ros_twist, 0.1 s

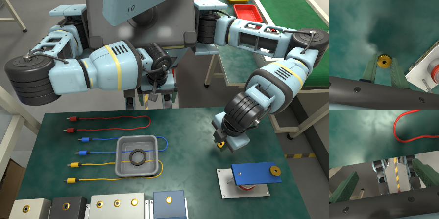R 305 33 48, 0 1 -100, 0 -100 -1, 110. L 503 229 41, 0 -1 -100, 94 33 0, 25. Base. Camera 739 -3 644, -55 8 -83, 11 99 2

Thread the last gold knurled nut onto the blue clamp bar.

right_twist: {linear: {x: 0.000, y: 0.000, z: 0.000}, angular: {x: 0.00, y: 0.00, z: 0.00}}
right_gripper: {position: 0.110}
left_twist: {linear: {x: 0.046, y: -0.007, z: 0.111}, angular: {x: 0.02, y: -0.05, z: 0.84}}
left_gripper: {position: 0.000}
cmd_vel: {linear: {x: 0.000, y: 0.000}, angular: {z: 0.00}}
